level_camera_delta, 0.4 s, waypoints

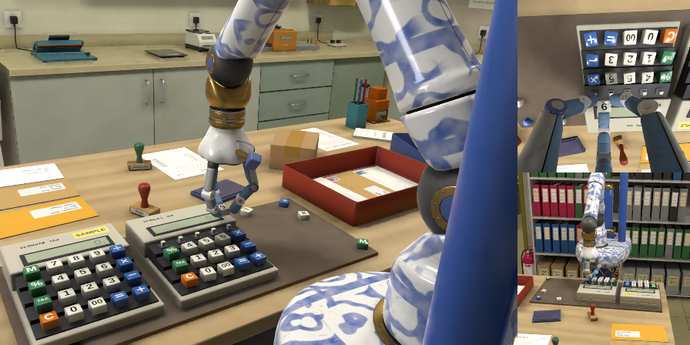R -42 382 816, -1 100 0, -100 -1 -4, 20, tips 0 -19 146, 16 9 146, -15 9 145. Base. Camera 487, 2 36 93, 100 -6 0

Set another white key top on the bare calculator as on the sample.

R484518496500507500485t500505498i494494497m504498499 B500500500
